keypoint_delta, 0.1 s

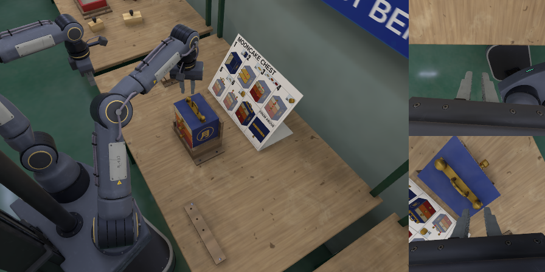R -57 761 737, 0 100 1, -100 0 8, 25. L -420 763 786, 0 100 0, 43 0 -90, 16. Base. Camera 1023, 0 82 57, 100 0 0

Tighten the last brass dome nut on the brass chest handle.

R493467470535500497466499502 L500500500501500500501500500 B500500500
